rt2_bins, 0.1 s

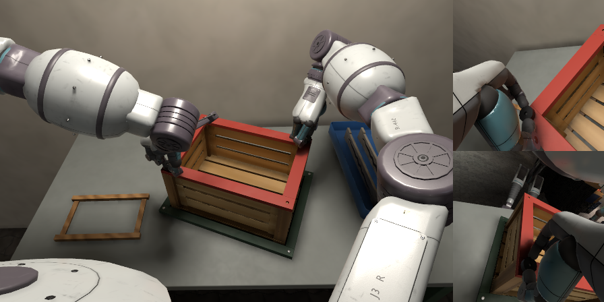R 838 -148 187, 0 0 -100, -96 29 0, 9, tips 24 36 132, 26 78 134, 8 54 90. L 612 182 185, -2 0 -100, -38 -93 1, 10, tips 25 -35 132, 26 -78 134, 9 -53 90. Base. Camera 191 -175 764, 65 28 -71, 36 -93 -3

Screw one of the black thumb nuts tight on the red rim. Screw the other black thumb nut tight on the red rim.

0 129 127 128 128 128 90 255 128 128 128 128 128 128 128 128 127 129 128 128 128 128 90 255 128 128 128 128 128 128 128 128 127 128 128 128
